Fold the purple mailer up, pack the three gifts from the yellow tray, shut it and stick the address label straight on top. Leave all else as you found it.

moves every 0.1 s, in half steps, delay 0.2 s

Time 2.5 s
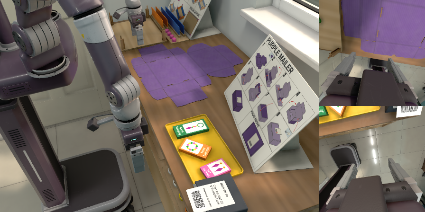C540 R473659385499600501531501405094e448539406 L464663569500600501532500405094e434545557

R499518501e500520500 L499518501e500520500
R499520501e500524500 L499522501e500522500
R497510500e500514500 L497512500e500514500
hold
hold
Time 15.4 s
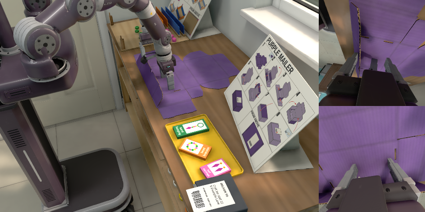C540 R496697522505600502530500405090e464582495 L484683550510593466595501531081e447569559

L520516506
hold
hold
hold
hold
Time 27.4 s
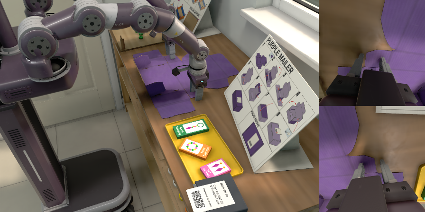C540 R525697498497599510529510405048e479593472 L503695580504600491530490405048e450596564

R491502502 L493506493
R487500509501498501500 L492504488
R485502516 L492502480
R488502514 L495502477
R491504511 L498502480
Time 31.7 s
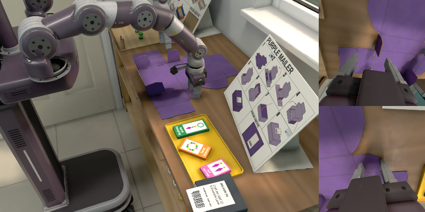C540 R524697500497600509530510405049e479592474 L495674573505599488530487405080e447568561

L421550538507500505500
L439558529506500503500
L461562520504500502500
L481552512
L493536504
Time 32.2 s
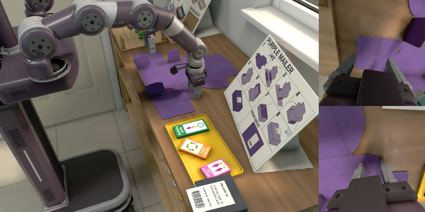C540 R524697500497600509530510405048e479592474 L477685583502600493530493405090e443570570

L497522500
L497512500
L499508499
hold
hold
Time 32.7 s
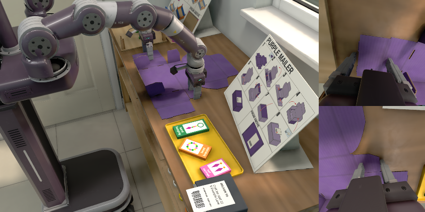C540 R524697500497599510530510405048e479592474 L473696586502600495530495405090e443577572

R496502501 L499504499
L499500496
R493500507 L499500493
R491500511 L499498487
R493500510 L499500487
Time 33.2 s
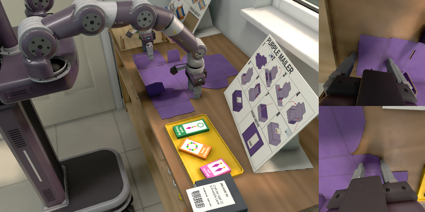C540 R524697500497599510530510405048e479592474 L473696586502600496530495405091e444577572

R495500507 L499500490
hold
L500500492
hold
hold
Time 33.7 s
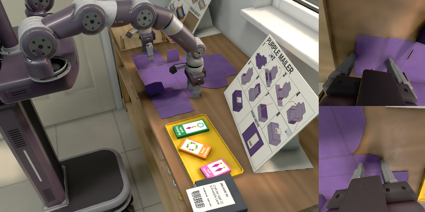C540 R523697501497600509529510405049e478592475 L473696585502600496530495405092e444577571

R495494507
R494484508
R494468514
R491456519506500500500
R486452529517500501500
R483452535527500500500
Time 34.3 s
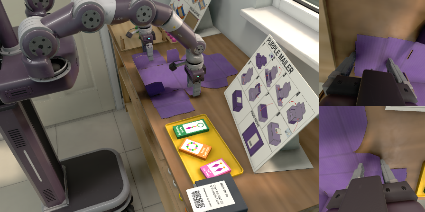C540 R523692502497600509529510405050e478588475 L473696585501600496530496405092e444577571

R480458540534500501500
R484460542538500500500
R483468546538500503500
R481478550535500503500
R482494554528498504500
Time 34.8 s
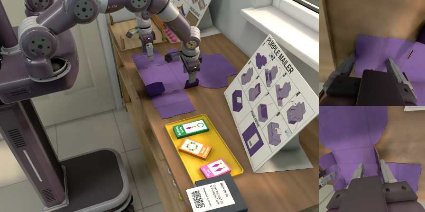C540 R520681511499595532530531409048e476576473 L473696584501600495530495405091e444577571

R482510554517498504500
R484532545501500501500
R490546531490500498500
R495550515486500497500
R497546506486502497500
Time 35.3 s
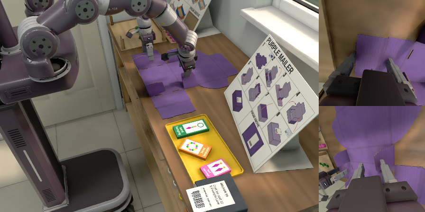C540 R515684525496588547529546416048e475581476 L473696584502600495530495405091e444577571

R499530501492502497500
R500514497
R500504497499500499500
hold
hold
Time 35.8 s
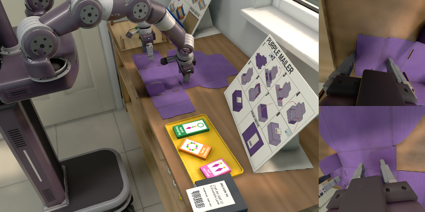C540 R515692527498592539529538412048e474588480 L473696584502600495530495405091e444577571

hold
hold
R502482490497498500500
R506460480492498500500
R513438464482498501500
R516426444472498502509
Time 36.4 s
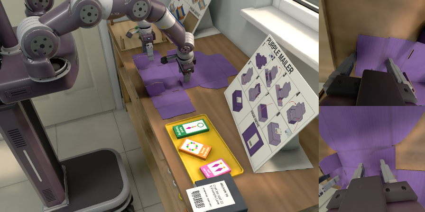C540 R515691526498593538530537412048e474587480 L473696584502600495530495405091e444577571

R510436425470500500500
R501454415476500500517
R488474408483500502500
R479494400487500504509
R470516405489500502500
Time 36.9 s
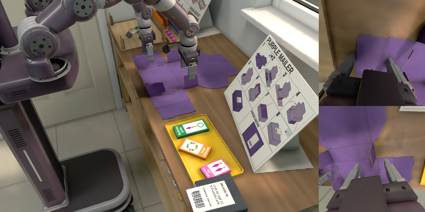C540 R518676511498598518531518406071e474571477 L473696584502600495530495405091e444577571

R461534411490498501510
R458546416492498500500
R459552423493500498500
R468558442
R482560462496500498500
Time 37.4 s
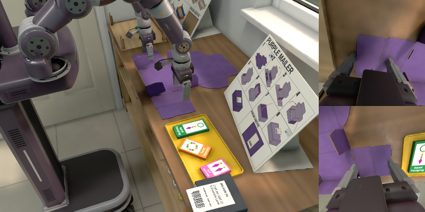C540 R510682487497600509531510405090e474567467 L473696584502600495530495405091e444577571

R491552478
R496536493
R499522499
R499512499
hold
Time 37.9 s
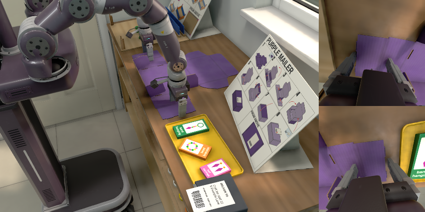C540 R505697477498600506531507405090e477576464 L473696584502600495530495405091e444577571

hold
hold
R499504501 L499500496
R497502503 L497498494
R495500507 L498498489499498501500
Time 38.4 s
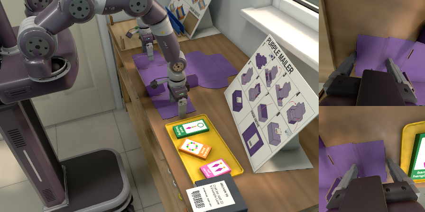C540 R505697477498600505531505405089e477576465 L473696584502600495530495405090e444577571

R493500510 L501498486
R494502508 L500498489
R494502508 L500498492499500499500
hold
hold
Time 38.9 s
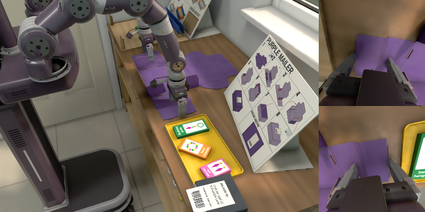C540 R505697478499600505531505405091e477576465 L473696582501600495531495405092e444576570

L503492492
L503482489
L503468486496500498500
L504458480492500497500
L505454473483500494500
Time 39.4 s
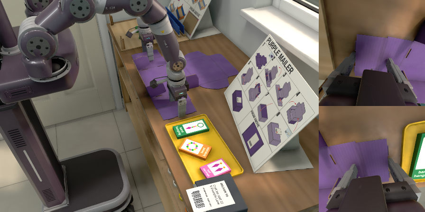C540 R505697478499600504531504405092e477576466 L473693582501600496531496405092e444575569

L508454468473502492500
L510456464466502490500
L512458457462500489500
L515466448461500487500
L516478444461500487500
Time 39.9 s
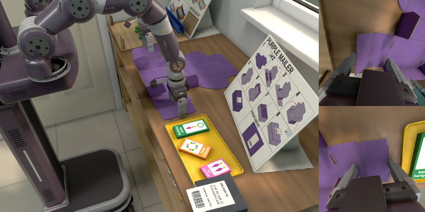C540 R505697478499600504531504405092e477576466 L475681578506598482530481407092e440565570

L519496441465500489500
L519514441473500492500
L515536451489502497500
L509550462501502501500
R495502507 L505540476517500506500
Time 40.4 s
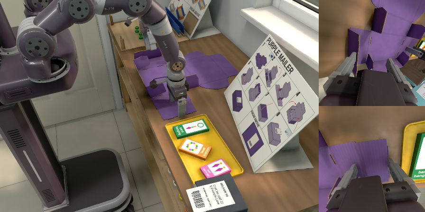C540 R505697478499600505531505405091e477576466 L480677562514589457528454416090e440565570

L501534486527500508500
L500530489531500510500
L500524492531500510500
L500516494521500505500
L500508497513500502500
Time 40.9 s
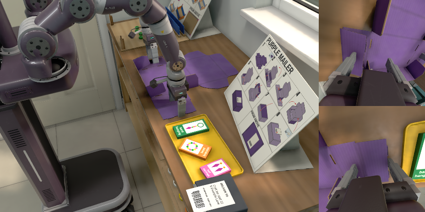C540 R505697479499600505531505405090e477576466 L481687557507597476530475408090e446570561

hold
L500500500
hold
hold
L495492507504500502497
L491482517511500503479
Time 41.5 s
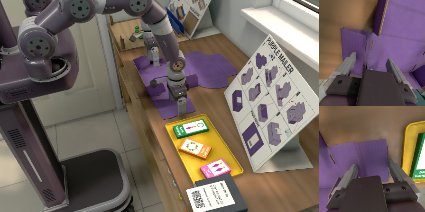C540 R505697479499600505531505405090e477576466 L482689557505599484531483406090e448570556

L486478535513500505500
L481478553513500505478
L474490570513500505500
L473504574513500505492
L478524559510500505500
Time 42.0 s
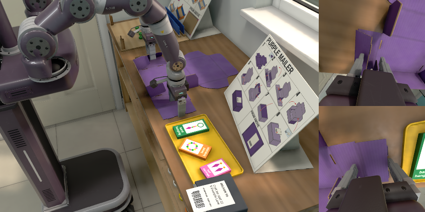C540 R505697479499600505531505405090e477576466 L478685566502600494531494405047e447566557

L487536536507500502497
L492540515
L496536504
L499520501
hold
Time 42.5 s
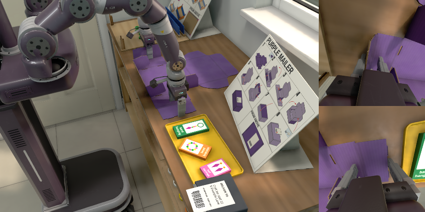C540 R505697479499600505531505405090e477576466 L475693577500600500531500405036e446572564

hold
L499498499500500500491
L499500499
hold
hold
L499500501500500500473
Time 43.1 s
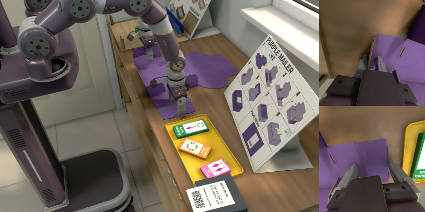C540 R505697479499600505531505405090e477576466 L475694577500600500531500405028e447575564

hold
hold
hold
hold
hold
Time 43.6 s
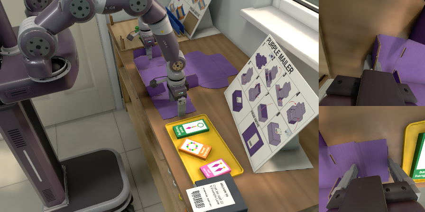C540 R505697479499600505531505405090e477576466 L474695577500600500531500405007e446575564

R498500504
hold
R497498508
R495498515
R495494515
R494486514
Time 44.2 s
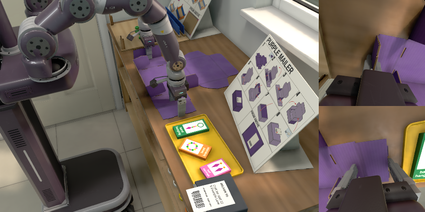C540 R505697479498600505531505405091e477576466 L475695578500600501531501405007e447575564

R494470517504498502500
R492458521507498502500
R489452524515500505500
R488454528525500510500 L502498487496500498500
R484456533533498513500
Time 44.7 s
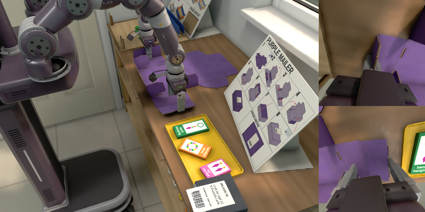C540 R504690481498600506531506405092e475571467 L474695578499600502531502405007e447575564

R483458540539500516500
R480466549542500516500 L500500489
R477478554540500514500
R476496557533500513500
R476514560526500511500
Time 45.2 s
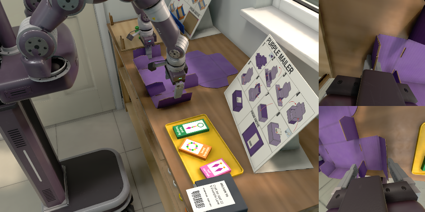C540 R501677491490594533530535411090e473563461 L474694578499600502532502405007e447575564

R479536552514500506500
R484554536500500500500
R490542525486500494500
R489536515475500490500
R493528510471500489500
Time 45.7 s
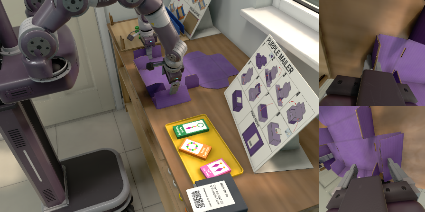C540 R497683503486590540528543414090e473570466 L475695577500600500531501405007e447575564

R497522508471500489500
R500514508481500491500
R500508506489500494500
hold
hold
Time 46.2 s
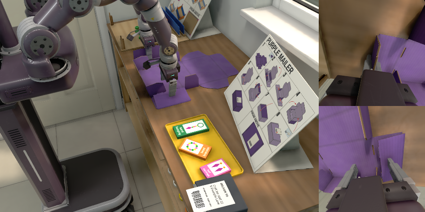C540 R496690505494598518531519407090e471572478 L475695577500600500532500405007e447574564

hold
R502492490494500497500
R505484476487500495479
R512478459487500495500
R518478443487500495478
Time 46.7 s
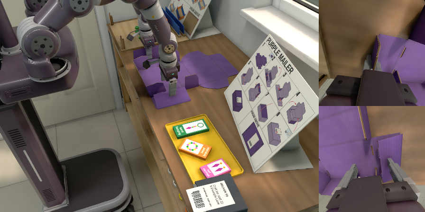C540 R497689504496599513531514406084e470571479 L475695577500600500532500405007e447575564

R523490427487500495500
R523504422487500495491
R517524438490500498500
R510538464493500498500
R506540483
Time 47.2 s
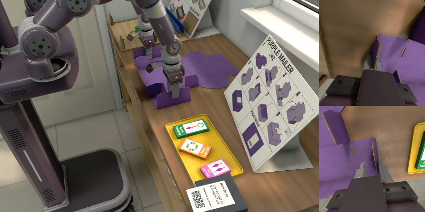C540 R502687487500600503532503405039e472567473 L475695577500600500532500405007e447575564

R500534494
R497520497
R499506499500500500497
hold
R497498500500500500492
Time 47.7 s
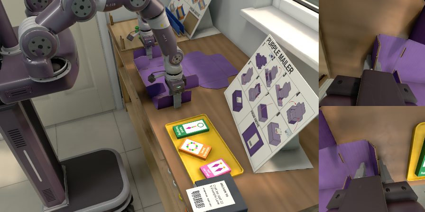C540 R503696484500600500532500405039e475575472 L475695577500600500531500405007e447574564

hold
hold
R499500499501500499472
hold
R499498501500500500500
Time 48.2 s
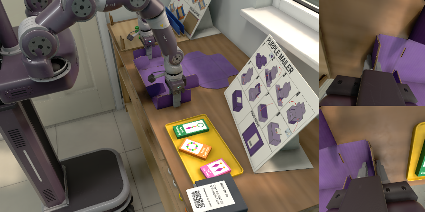C540 R503696484500600500532500405013e475575472 L475695577500600500531500405007e447574564

hold
hold
hold
R497496503 L500496494500500500500
R495492507499498499500 L503492492
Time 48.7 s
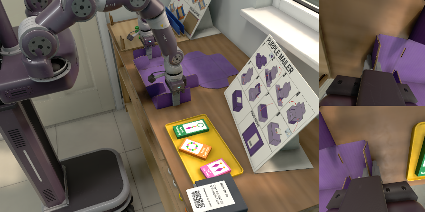C540 R503696484500600500531500405006e475575472 L474695577500600500532501405007e447575564

R495482510496498498500 L503482489503500500500
R494474514494498497500 L505474485506500500500
R491468519494498497500 L506468480507500502500
R488464525494498497500 L507464475507500502500
R487460533492498497500 L510460466507500502500
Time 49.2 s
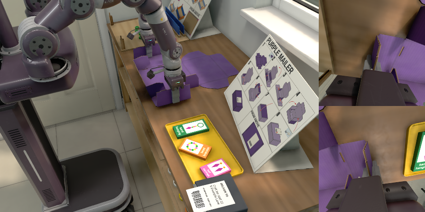C540 R503692485502600493531492405006e473572474 L475690577498600507532508405007e447572561

R484460539492498497500 L512460459508500503500
R483468546492498497500 L513466455510500505500
R483478543492498497500 L512474454510500505500
R486488535496498498500 L510486464506500503500
R489498524500498500500 L507496475501500501500
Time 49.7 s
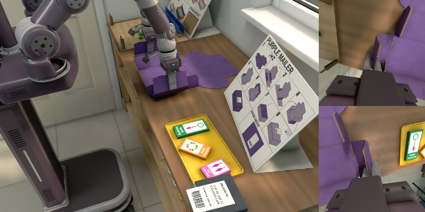C540 R501680492507598479530478407006e466565482 L478679569494598521531522407007e447563550

R494504514500498500500 L503502486
hold
hold
hold
hold
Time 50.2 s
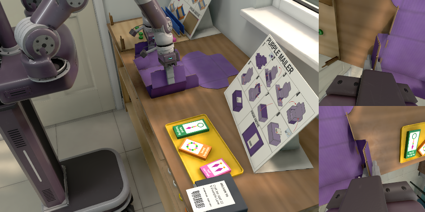C540 R499678496509597476530475408006e463565486 L479677565492597524530525408007e448562545

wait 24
R502518485508498503500 L495514510493500498500
R507528469514498506511 L489522524489498497510
R510534464515500508500 L487530533486498494503
R510526466514500506521 L489528535486500494522
R502504476511500503500 L489516524489500497500
